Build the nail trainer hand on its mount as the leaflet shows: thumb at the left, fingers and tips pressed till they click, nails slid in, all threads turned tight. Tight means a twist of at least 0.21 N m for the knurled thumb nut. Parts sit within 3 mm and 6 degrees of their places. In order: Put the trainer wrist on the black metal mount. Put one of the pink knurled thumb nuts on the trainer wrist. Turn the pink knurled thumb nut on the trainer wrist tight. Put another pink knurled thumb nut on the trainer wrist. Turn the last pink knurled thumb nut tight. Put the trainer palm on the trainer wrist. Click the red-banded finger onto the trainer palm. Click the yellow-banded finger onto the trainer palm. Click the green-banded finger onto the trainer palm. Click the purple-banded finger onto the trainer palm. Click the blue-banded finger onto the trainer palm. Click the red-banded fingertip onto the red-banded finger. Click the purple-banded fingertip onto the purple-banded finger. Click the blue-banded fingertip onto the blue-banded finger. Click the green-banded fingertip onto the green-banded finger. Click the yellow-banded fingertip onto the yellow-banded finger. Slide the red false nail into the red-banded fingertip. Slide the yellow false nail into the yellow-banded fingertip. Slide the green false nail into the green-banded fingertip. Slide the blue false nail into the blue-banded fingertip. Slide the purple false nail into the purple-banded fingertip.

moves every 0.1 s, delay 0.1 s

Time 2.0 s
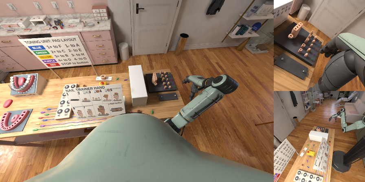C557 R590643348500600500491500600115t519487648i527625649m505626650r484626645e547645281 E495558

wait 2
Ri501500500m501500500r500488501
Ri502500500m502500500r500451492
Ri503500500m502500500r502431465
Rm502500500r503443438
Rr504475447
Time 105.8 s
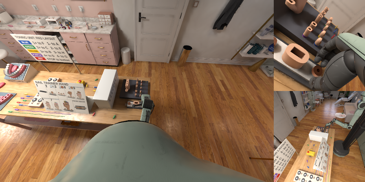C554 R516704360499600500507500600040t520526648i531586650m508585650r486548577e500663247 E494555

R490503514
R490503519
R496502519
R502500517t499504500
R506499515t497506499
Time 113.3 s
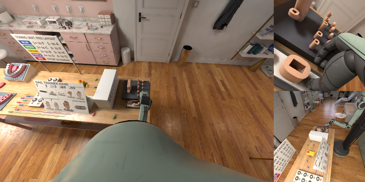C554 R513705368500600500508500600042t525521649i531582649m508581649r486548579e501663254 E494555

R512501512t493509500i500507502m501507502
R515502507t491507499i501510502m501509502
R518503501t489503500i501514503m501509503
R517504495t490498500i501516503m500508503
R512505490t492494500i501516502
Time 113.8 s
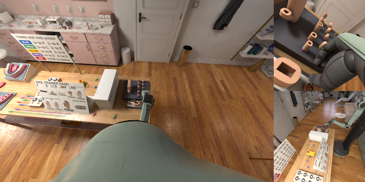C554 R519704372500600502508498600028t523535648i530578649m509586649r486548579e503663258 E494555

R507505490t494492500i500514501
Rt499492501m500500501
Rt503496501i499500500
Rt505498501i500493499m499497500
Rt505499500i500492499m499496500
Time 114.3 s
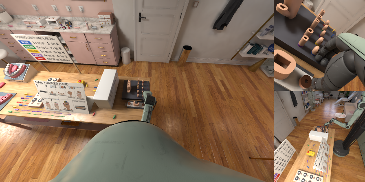C554 R521704369500600502508498600046t515528648i531594651m509591651r486548579e503663255 E494555

Rt506499500m499495499
R502506498t507498501m499494500
R504505502t507498501i500499500m499494500
R504505502t506498501m499497500
R503505496
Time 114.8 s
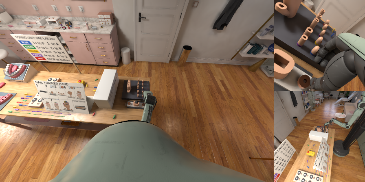C554 R522704370500600501507499600039t519526649i531585650m509584650r486548579e503663257 E494555

R503505493t504500500m499501500
Rm499501500
R502505495
Rt503497500
Rt502496500i499498500
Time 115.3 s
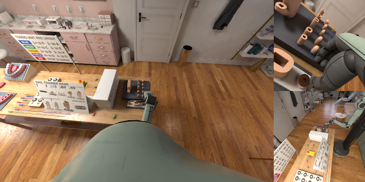C554 R523704369500600502507498600038t521529648i531587650m509585650r486548579e503663256 E494555

Ri499497500
R499505494t502495501m498500500
R494505489t502495501i499497500
R489505487t502495501
R485505489i500497500m500501500
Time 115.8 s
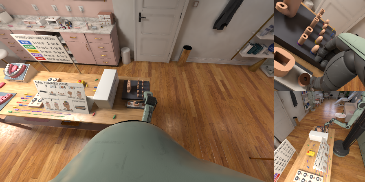C554 R522704367500600502507498600039t519528648i530587650m507585650r486548579e502663254 E494555

R484502494t506495501i501500500m501501500
R483501500t508500501i501501500
R486501506t508504500m501500500
R491500511t506507500
R496500513t503508499
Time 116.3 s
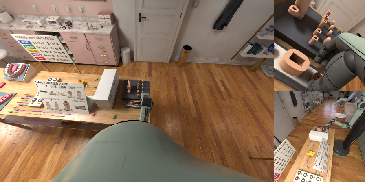C554 R515705365500600500508500600048t522518650i531585650m508586650r486548579e501663252 E494555

R500500513t499508499
R505500512t496508499
R509501512t495507499i500506501m501506501
R513501510t493506499i500509501m501508501
R515503506t490504499i501512502m501509502
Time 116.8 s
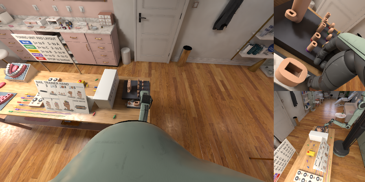C554 R515705372499600501509499600032t528527649i530577648m508580648r486548579e503663258 E494555

R516504500t489500499i501515502m500509502
R516504495t491497500i501517502m500507502
R514505494t493493501i500517502
R512505497t495490502i500515502
R508505496t501494501i500512501m500500501
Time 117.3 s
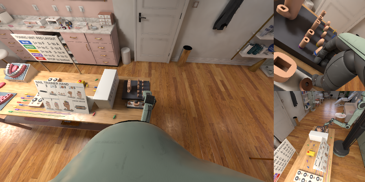C554 R521704370500600502507498600036t516532648i531585650m509589650r486548579e503663257 E494555

R504505490t504498500
R501505484t504499500i500501500m499498501
R496505481i500494500m498495501
R490506481i500491499m498493500
R484506484i500489499
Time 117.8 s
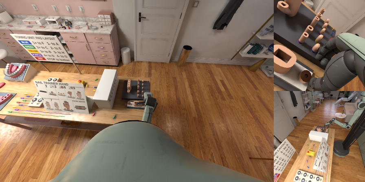C554 R522704365500600502508498600047t519527648i531596651m508589651r486548579e502663252 E494555

R486502491499494500500m500498499
R494501496499482500500i500498500
R499501499499474500500
R501500500500470500500
R501500500500468501500
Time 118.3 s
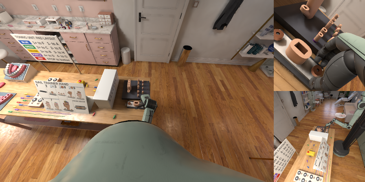C554 R517706360500600500485500599040t519526648i531585650m508586650r486548579e501663250 E494555

R500500500499471501500
R500500501499483500500
hold
hold
Rt500502500i500498500m500497500
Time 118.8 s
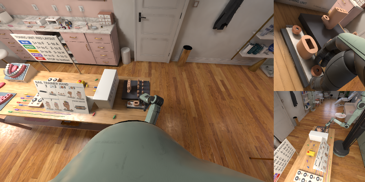C554 R517706360500600500447500585040t519526648i531585650m508586650r486548579e505662259 E494555

Rt500504500i500496500m500495500
R500500500t500504500i500496500m500495500
Rt500504500i500496500m500495500
Rt500504500i500496500m500495500
Rt500504500i500496500m500495500
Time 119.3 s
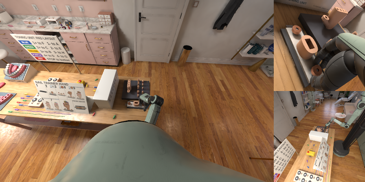C554 R517706360500600500448500585031t519530648i531581650m508580650r486548579e505662259 E494555

Rt500504500i500496500m500495500
Rt500504500i500496500m500495500
Rt500499500i500495500m500495500
Ri500495500m500499500
Rt501510498i499497499m500496498
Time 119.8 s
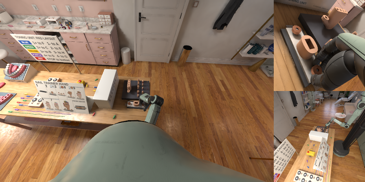C554 R517706361500600500448500585021t520533649i531574650m508572651r486548579e505662259 E494555

Rt502524493i498492497m500490495r500500497
Rt504535487i497486494m499485492r500500496
Rt504534486i497484494m499484492
R500500500501504500500t503534487m499484492r500500497
R500499501500517500500t503533487i498483494r500500497
R500499501500528500500r500500497
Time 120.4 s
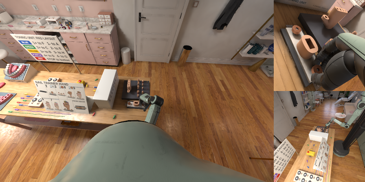C554 R517706360500600500450500587016t520537648i530574650m508571649r486548575e505663258 E494555

R500500500501531500500i497484494r500501497
R500500501501530500500m499485493r500501497
R500499501500528499500
R500499501500528499500t506534487r500501497
R500500501501528500500
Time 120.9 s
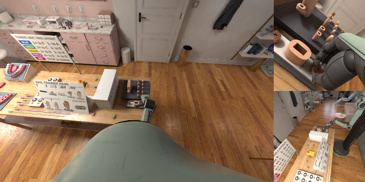C554 R517706360500600500502500600015t518537648i531573649m507571649r486549570e501663248 E494555

R501499501501528500500
R501499501500528500500t508534487r500502499
R501500501500529499500
R501500501500530499500
R501499501500523500500t511534487
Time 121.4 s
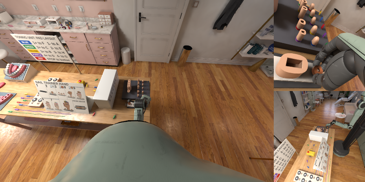C554 R517706360500600501553500584015t515537648i531572649m507571649r486552567e500663247 E494555

R502499500499511500500
R502499500
Rt514534487
hold
R502499500500501500500t508518495i498493497m500491496
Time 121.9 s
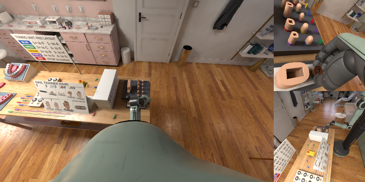C554 R517706360500600500570500572015t513537648i531572649m507571650r486552567e500663250 E494555

Rt499500500i500499500m500499500
Ri500501500m500501500
Rt500500499
Ri500501500m500501500
R500500500t500501500i500501500m500502500
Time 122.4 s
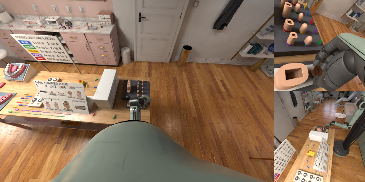C554 R517706360500600501570499571020t513534648i531573649m507572650r486552567e500663250 E494555

Rt501497500i500505500m500505500r500500501
Rt504494500i500509500m500509500r500498505
Rt506495500i500507500m501507500r500499506
Rt505498500r500499506
Rt503501501r500499506
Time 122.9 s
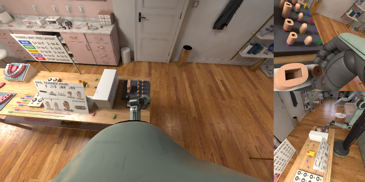C554 R517706360500600500570500571034t517529648i531582649m507581650r486551573e500663251 E494555

Rr500498505
Rr500499504
Rr500499502
hold
R500500500500493500500
R500500500500480500500
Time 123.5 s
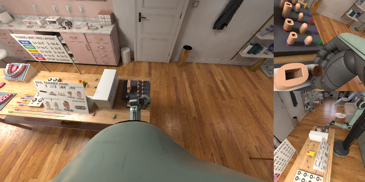C554 R517706360500600500570500571033t519530649i531582649m508582650r486548579e500663251 E494555

R500500499500472500500
R500500499500471500500
R500500500500472500500
R500500500500473500500
R501500500501473501500
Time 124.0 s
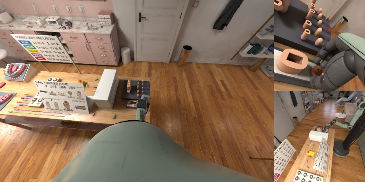C554 R517706360500600500530500595033t519530649i531582649m508582650r486548579e500663247 E494555

R501500500501473501500
R501500500500483500500
R500500500500494500500
hold
Rt500502500m501499500
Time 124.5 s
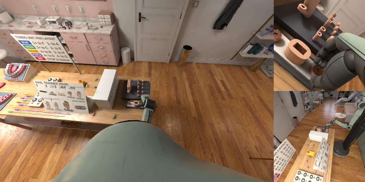C554 R517706360500600501494499600033t519530649i531582649m508582650r486548579e501663249 E494555

Rt500505500i500497501m501495500
Rt500505500m500495500
Rt500505500i500496500m500495500
Rt500500499i500494500m500495500
R500500501i500494500m500495500
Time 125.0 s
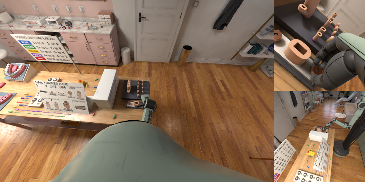C554 R517706360500600501494499600025t520534649i531579650m508576650r486548579e501663249 E494555

Rt500499500i499494500m500495500
Ri499498499m500495500
Rm500498500
Rt501512497i499493498m499495498r500500499
Rt502523493i498488497m499491495r500500496
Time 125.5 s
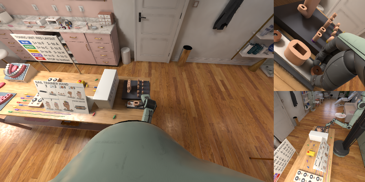C554 R517706361500600501494499600021t519532649i531574650m508571650r486548579e501663249 E494555

Rt502525492i498486496m499489494
R500500500500501500500t503525492i498486495m499489494r500500496
R500500500500511500500m499489495r500500497
R500500499500522500500r500500497
R500500499500526500500i498487496r500501497
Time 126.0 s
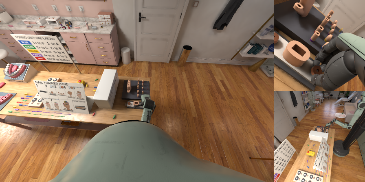C554 R517706360500600500506500600016t517535648i531572650m507570649r486548574e500663248 E494555

R500500500500527500500
R500500500500528500500t509527491i497486496m500486494r500501497
R500500500499529500500t511531490i497486495m500484493r500501497
R500500500499529500500t513533488i496483493m500484492
R500500500500523499500t516533488r500501498
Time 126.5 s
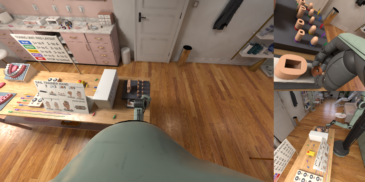C554 R517706360499600500555500583013t510537647i532570650m508569650r486550569e500663247 E494555

R500499500500512499500r500502499
R500499500t520533488
Rt521533487m498483491
hold
Rt512519495i497491497m499491496
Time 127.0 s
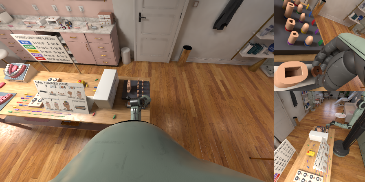C554 R517706360500600501567499574013t510537647i532570650m508569649r486552568e500663250 E494555

Rt500502500i500499500m501499500
Rt499499500i500500499m501501500
Ri500500499
Rt501500500i500501500m500501500
Rt501500500m500501500
Rt501496500i500504500m500504500
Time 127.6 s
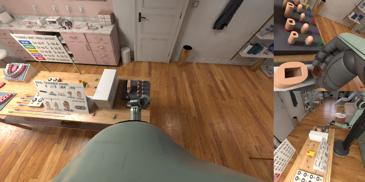C554 R517706360500600501567499574018t508535647i532572650m509572650r486552568e500663250 E494555

Rt507493501i500510500m500511500r500498505
Rt510492501i499511500m500512500r500497508
Rt508497501i499506500m500507500r500497508
Rt504501500m500501500r500499506
Rt502503500r500500504
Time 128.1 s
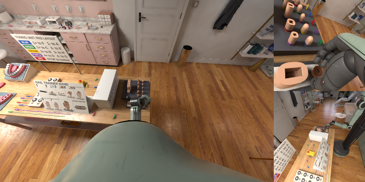C554 R517706361500600501568499574037t518527649i531582650m509583650r487549576e500663250 E494555

hold
hold
R499489500499499500500r500500501
R498477500499497500500t500498500i499502500m500502500
R495475503500492500500t500494500i499506500m500506500
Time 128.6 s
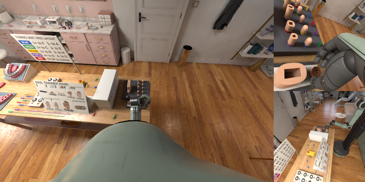C554 R517702360500600500567500575033t519530648i531582650m509582650r486549579e500663250 E494555

R493479505500488500500
R492482507500485500500i500504500
R491484508500483501500
R491486509500482501500
R490487511500482500500
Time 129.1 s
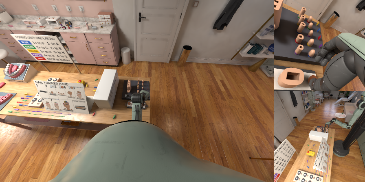C554 R512692364500600500545500590045t519524648i530589650m509588650r486549580e500663253 E494555

R490489512500482500500
R490489513500482500500
R491490514500482501500
R491490515500482501500
R491491515500483500500
